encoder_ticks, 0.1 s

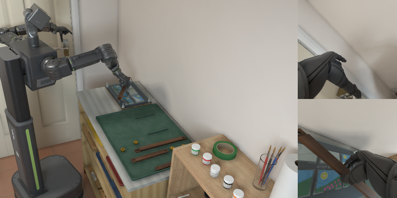R joints 105 18 -136 87 74 -67 125, 591 -175 930, -2 1 -100, 64 -77 -2, 21, tips 13 22 105, 20 56 105, 6 56 105, -9 36 47, -18 35 43. L joints 112 101 -98 133 55 -54 47, 463 392 1155, 42 4 -91, -91 -8 -42, 60, tips 12 10 103, 13 -89 104, 6 -37 62, -8 -34 56, -18 -33 50. Torso joints 766. Base. Camera -579 -1677 2000, 59 62 -52, 75 -66 6
3245,2255,496,3035,2886,1283,3468,21,13,22,105,20,56,105,6,56,105,-9,36,47,-18,35,43,3317,3197,932,3556,2670,1429,2582,60,12,10,103,13,-89,104,6,-37,62,-8,-34,56,-18,-33,50,766,0,0,2048

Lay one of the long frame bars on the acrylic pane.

3139,2281,604,2807,2817,1446,3071,7,14,34,102,19,50,103,5,51,103,-9,36,47,-18,35,43,3315,3199,930,3556,2668,1432,2582,60,12,10,103,13,-89,104,6,-37,62,-8,-33,55,-18,-33,50,768,0,0,2048
